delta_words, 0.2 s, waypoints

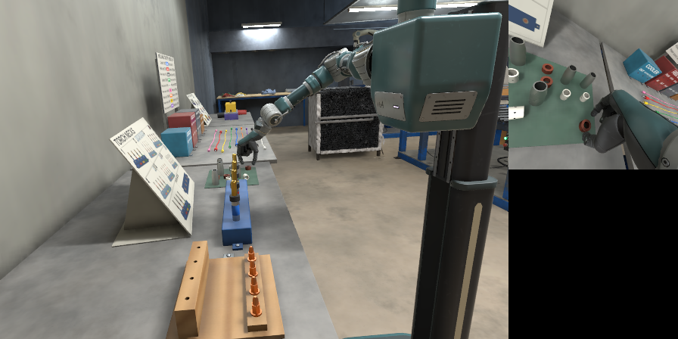R -46 342 1263, -1 100 0, -93 -1 37, 21, tips 15 22 124, 15 72 126, 7 44 74, -10 40 66, -21 39 60. Base. Camera 1180, -2 29 96, 100 5 0

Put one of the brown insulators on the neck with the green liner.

R left 1 down 3 close 1t500500500i500500500m500500500r500500500l500500500 B500500500
